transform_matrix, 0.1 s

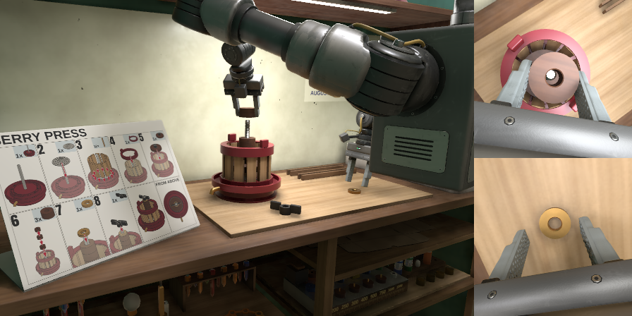R 418 -222 853, 3 20 -98, 99 -17 0, 61. L 617 92 1078, 29 -41 -86, -82 -57 0, 51. Base. Camera -278 831 1169, 77 -60 -20, -61 -79 2
right matrix: 0.167 0.985 0.034 0.418 0.964 -0.170 0.205 -0.222 0.208 -0.002 -0.978 0.853; gripper: 0.061
left matrix: 0.497 -0.818 0.289 0.617 -0.706 -0.575 -0.414 0.092 0.505 0.002 -0.863 1.078; gripper: 0.051
base: 0.000 0.000 0.000

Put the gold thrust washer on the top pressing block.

right matrix: 0.168 0.985 0.033 0.420 0.964 -0.171 0.205 -0.222 0.208 -0.002 -0.978 0.838
left matrix: 0.500 -0.813 0.297 0.618 -0.705 -0.582 -0.405 0.089 0.502 -0.007 -0.865 1.067; gripper: 0.041
